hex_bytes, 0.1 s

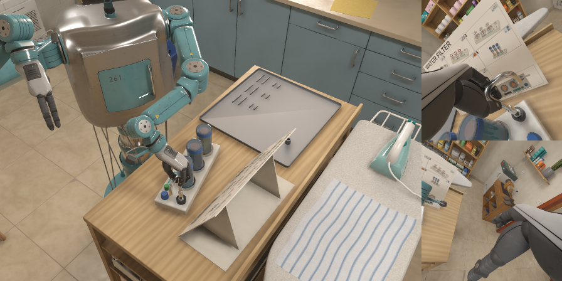R -430 699 792, 0 100 0, 43 0 -90, 96, tips 15 -12 123, 21 106 124, 4 106 125. L -106 999 791, 7 100 -3, -95 7 31, 1, tips 15 -38 124, 24 -54 125, 7 -53 125. Base. Camera 1142, 0 72 70, 100 0 0

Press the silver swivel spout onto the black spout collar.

800800800800800800000800800800800800800800800800800801821800800800FFF800800800800800800800800800800800800
